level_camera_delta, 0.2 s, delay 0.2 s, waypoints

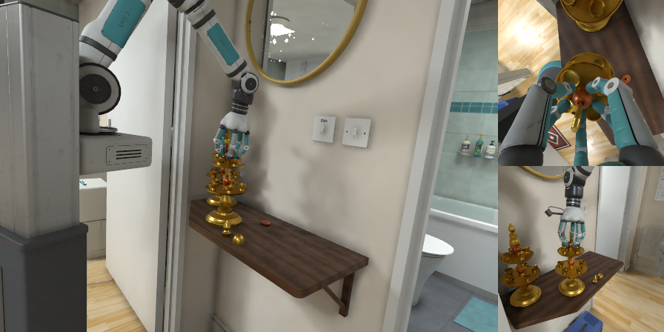R -61 131 1041, -16 98 10, 68 18 -71, 38, tips 0 -27 146, 26 -9 147, 16 22 146, -15 22 146, -25 -8 146. Base. Camera 384, 1 16 99, 100 -9 0

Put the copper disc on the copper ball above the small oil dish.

R507447498499499499501t500499500i502500500m501502500r499502500l498500500 B500500500
